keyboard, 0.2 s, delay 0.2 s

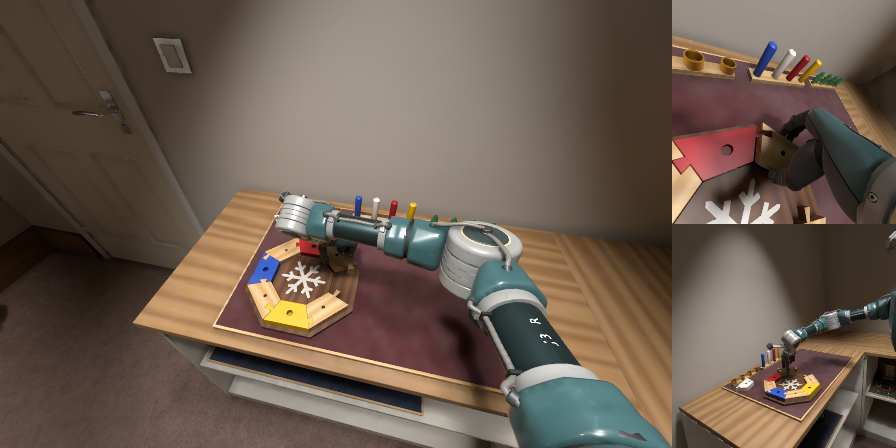R 3 546 446, 0 100 -1, 85 1 53, 48, tips 14 13 124, 23 76 125, 6 76 125, -10 43 56, -22 42 50. Base. Camera 607, 0 70 72, 100 0 0

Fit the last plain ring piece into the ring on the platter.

> w1 x15
